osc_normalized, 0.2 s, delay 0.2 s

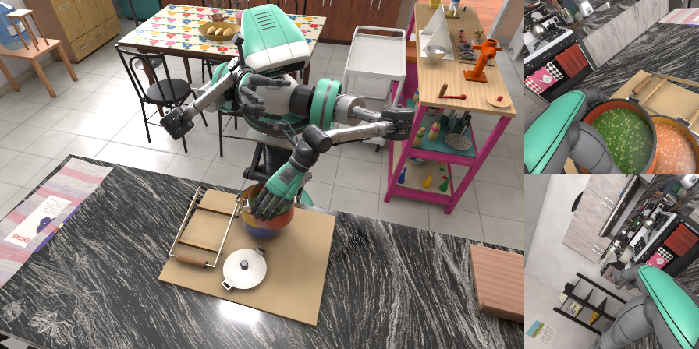R 439 128 478, 25 96 12, 97 -25 2, 96, tips 15 -12 123, 21 106 124, 4 106 125, -13 107 122, -28 104 102. L 561 159 214, -7 -27 -96, -95 30 -2, 96, tips 15 25 117, 22 -115 119, 4 -115 122, -13 -111 120, -27 -104 102. Base. Camera 1111 368 922, -64 -27 -72, -36 93 -3

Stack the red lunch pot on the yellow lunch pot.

[0.000, 0.000, 0.000, 0.000, 0.000, 0.000, -1.00, 0.000, 0.000, 0.000, 0.000, 0.000, 0.000, 0.000, 0.000, 0.000, 0.000, 0.000, 0.000, 0.000, 0.000, 0.000, -0.101, -0.098, -0.001, 0.001, -0.007, -0.186, -1.00, 0.000, 0.000, 0.000, 0.000, 0.000, 0.000, 0.004, 0.008, 0.000, 0.001, 0.006, 0.000, 0.000, 0.000, 0.000, 0.000, 0.000, 0.000]
